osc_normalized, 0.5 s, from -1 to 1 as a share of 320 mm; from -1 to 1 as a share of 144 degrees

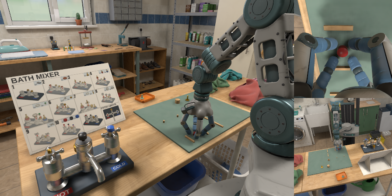R 472 -82 27, 0 0 -100, 90 -43 0, 35, tips 0 -27 157, 27 0 158, 0 27 158, -27 0 157. Base. Camera -80 326 478, 87 -28 -41, -30 -95 2

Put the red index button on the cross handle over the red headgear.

[0.000, 0.000, 0.000, 0.000, 0.000, 0.000, 0.78, 0.000, 0.021, 0.002, -0.022, 0.000, 0.000, 0.000, -0.024, -0.001, 0.015, 0.000, 0.003, 0.000, 0.000, 0.000]
